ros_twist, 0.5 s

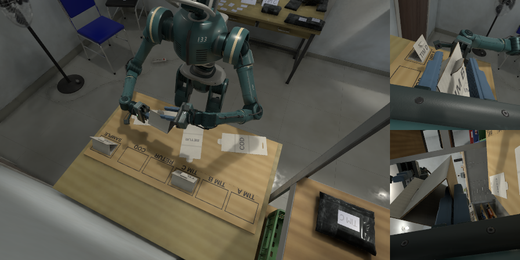R 469 -28 211, 12 99 0, 5 -1 -100, 1. L 468 38 317, 10 -97 -21, -99 -10 2, 36. Base. Camera 896 394 1050, -47 -23 -85, -43 90 0

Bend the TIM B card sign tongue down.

right_twist: {linear: {x: 0.043, y: 0.017, z: -0.021}, angular: {x: -0.02, y: -0.11, z: -0.33}}
right_gripper: {position: 0.000}
left_twist: {linear: {x: 0.008, y: -0.013, z: -0.021}, angular: {x: 0.64, y: 0.07, z: 0.92}}
left_gripper: {position: 0.012}
cmd_vel: {linear: {x: 0.000, y: 0.000}, angular: {z: 0.000}}
